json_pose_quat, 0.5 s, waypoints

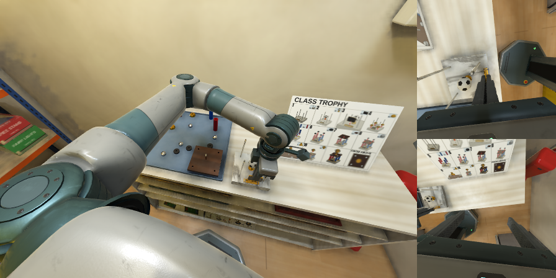R 527 -373 355, 0 0 -100, 0 -100 0, 128. L 432 -14 87, 1 -1 -100, -96 -26 0, 3. Head 28 49. Camera 125 34 601, 58 31 -75, 47 -88 0
{"right": {"position": [0.527, -0.373, 0.355], "rotation": [0.001, -1.000, 0.000, 0.001], "gripper": 0.128}, "left": {"position": [0.432, -0.014, 0.087], "rotation": [0.003, 0.795, -0.606, 0.006], "gripper": 0.003}, "head": [0.485, 0.850]}

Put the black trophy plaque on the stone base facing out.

{"right": {"position": [0.527, -0.372, 0.355], "rotation": [0.000, -1.000, 0.000, 0.001]}, "left": {"position": [0.431, -0.007, 0.074], "rotation": [0.018, 0.794, -0.607, 0.027], "gripper": 0.000}}
